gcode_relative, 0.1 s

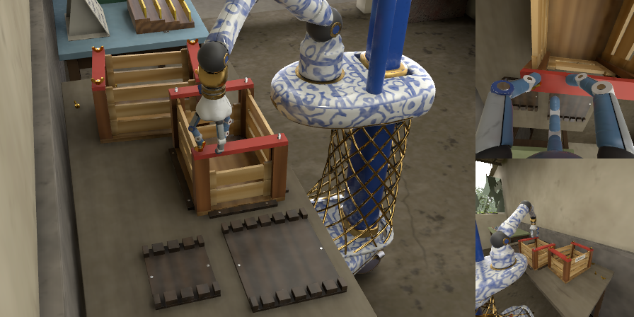R 498 347 1007, 1 0 -100, -92 40 -1, 45, tips 0 -34 148, 25 14 147, -25 14 147. Base. Camera 804 1665 1953, -22 -77 -59, -96 27 0

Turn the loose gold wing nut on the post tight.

G91 G1 X1.8 Y8.2 Z0.0 A0.0 B-0.1 C1.0 S41.9
M100 (thumb) 0.0 1.8 -0.5
M100 (base) -0.2 -0.3 -0.1
